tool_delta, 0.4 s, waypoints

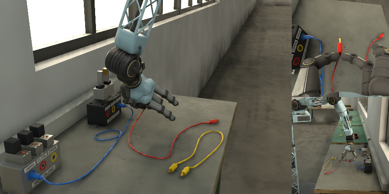R 3 428 1080, 25 75 61, 94 -3 -35, 1, tips 0 -14 158, 30 101 173, 0 10 160, -30 101 173. Camera 514, 0 34 94, 100 0 0

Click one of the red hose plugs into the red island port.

R453457452522505477499t500503498i500500500m500494497r500501500
